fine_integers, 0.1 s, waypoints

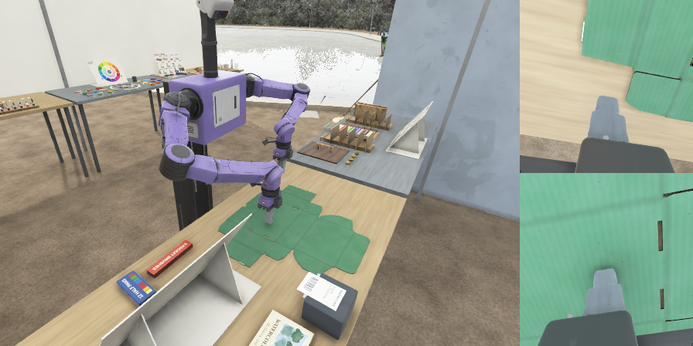R 453 -200 814, 0 0 -100, -8 -100 0, 0. L 365 96 873, 0 0 -100, -8 -100 0, 0. Base. Camera 833 -1007 1514, -41 77 -48, 88 48 3
45257,-19965,81359,-31392,1214,-36,0,36500,9562,87321,-31379,1237,26,0,0,0,0

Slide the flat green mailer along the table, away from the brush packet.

48014,-26178,81713,-31369,1079,44,0,36556,9591,87316,-31336,1229,12,0,-1,0,5
